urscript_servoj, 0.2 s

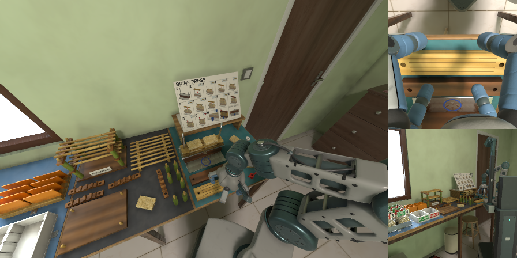R joints 14 -87 -17 142 0 55 -17, 283 164 107, 0 0 -100, 0 100 0, 95, tips 0 -57 158, 57 0 158, 0 57 157, -57 0 158. Torso joints 595. Base. Head 25 45. Camera 14 198 707, 64 30 -71, 42 -91 0
servoj([0.2392, -1.5193, -0.2979, 2.4842, 0.0033, 0.9518, -0.2981])
rq_move(103)
set_thumb([0.000, -0.057, 0.158])
set_index([0.057, 0.000, 0.158])
set_middle([0.000, 0.057, 0.157])
set_ring([-0.057, 0.000, 0.158])
set_torso([0.595])
set_base([0.000, 0.000, 0.0000])
set_head([0.4374, 0.7841])

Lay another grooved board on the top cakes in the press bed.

servoj([0.2221, -1.4691, -0.2154, 2.4769, 0.0026, 0.8770, -0.3293])
set_thumb([0.000, -0.058, 0.158])
set_index([0.058, 0.000, 0.158])
set_middle([0.000, 0.058, 0.158])
set_base([0.000, 0.000, 0.0001])
